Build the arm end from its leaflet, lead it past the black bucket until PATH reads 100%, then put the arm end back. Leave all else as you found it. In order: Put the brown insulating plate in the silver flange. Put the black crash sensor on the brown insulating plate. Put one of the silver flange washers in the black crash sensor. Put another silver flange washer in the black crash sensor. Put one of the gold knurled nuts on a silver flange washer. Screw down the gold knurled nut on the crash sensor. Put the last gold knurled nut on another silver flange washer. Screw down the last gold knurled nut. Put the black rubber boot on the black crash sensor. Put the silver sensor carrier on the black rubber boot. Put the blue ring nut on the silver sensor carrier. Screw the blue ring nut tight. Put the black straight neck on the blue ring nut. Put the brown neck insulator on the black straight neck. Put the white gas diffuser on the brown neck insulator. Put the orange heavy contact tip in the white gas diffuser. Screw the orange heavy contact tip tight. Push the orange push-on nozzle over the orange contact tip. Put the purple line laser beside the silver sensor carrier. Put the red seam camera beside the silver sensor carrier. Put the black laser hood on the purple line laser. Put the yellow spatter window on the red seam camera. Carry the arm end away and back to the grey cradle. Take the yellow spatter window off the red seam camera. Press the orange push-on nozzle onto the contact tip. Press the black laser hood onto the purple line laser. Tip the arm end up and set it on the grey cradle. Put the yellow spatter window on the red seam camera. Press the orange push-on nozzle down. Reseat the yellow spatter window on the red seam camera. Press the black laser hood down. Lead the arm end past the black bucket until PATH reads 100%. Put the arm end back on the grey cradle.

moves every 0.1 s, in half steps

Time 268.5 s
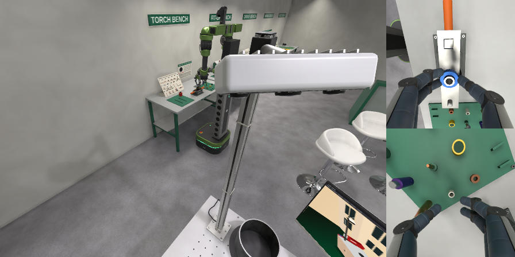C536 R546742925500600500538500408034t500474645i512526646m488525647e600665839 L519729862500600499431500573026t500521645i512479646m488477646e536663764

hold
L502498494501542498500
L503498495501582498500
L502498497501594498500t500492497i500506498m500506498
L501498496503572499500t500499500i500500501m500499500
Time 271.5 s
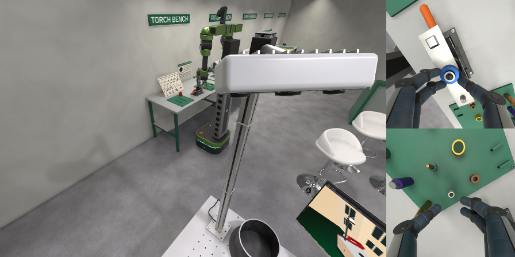C536 R546742925500600500538500408034t500474645i512526646m488525647e600665839 L520728862500600499467501594025t500521644i512474647m488485645e535664760

L493502493500410500500t500502500i500495500m500496500
L495500494500372500500i500497500m500497500
L495498494501350503500t500498499i500499500m500498499
L497496498502336504500i500501500
L500496500501330506500t500496498m500501499
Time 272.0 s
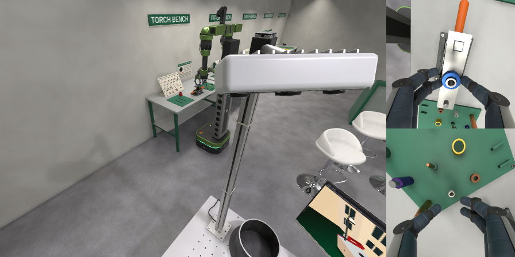C536 R545742925500600500539500408034t500474645i512526646m488525647e600665839 L519729861502600499411503546035t500526644i512470647m488478645e536662768

L500496500501328506500
L499494502499336504500t500503502i500505500m500497502
L498494499498378503500t500504502i500512500
Lt500498501i500504499m500501501
Lt500489497i500507497m500509498
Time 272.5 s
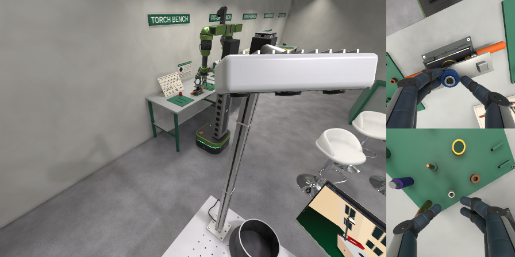C536 R546742925500600500538500408034t500474645i512526646m488525647e600665839 L519728862500600500411500455034t500527645i512478647m488475647e536657784

L501498496500498500500t500482495i500509496m500514496
L499498497500546500500
L499500497500596500500i500510497m500514496
L501498498500638500500
L501498498500660500500
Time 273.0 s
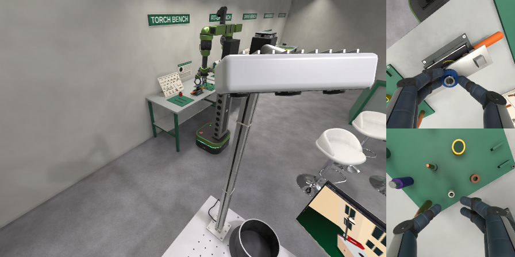C536 R546742925500600500539500408034t500474645i512526646m488525647e600665839 L519728862501600500401501485026t500522644i512479645m488478646e537659779

L501498498502668501500t500487496i500509498
L502498497502670501500
L502498497504662501500
L502498497504652501500
L501498498504622501500
